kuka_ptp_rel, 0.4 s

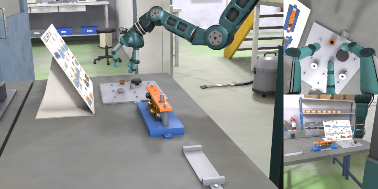R joints 55 26 86 26 -62 140, 442 -436 89, 20 -24 -95, -91 31 -27, 58, tips 0 -37 153, 33 19 152, -32 19 152. Torso joints 759. Camera 1050 1047 429, -40 -87 -28, -91 42 -2

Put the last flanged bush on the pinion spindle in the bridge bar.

PTP_REL {A1 0.52, A2 1.58, A3 -3.37, A4 -0.05, A5 0.47, A6 -0.07}
GRIP(59.0)
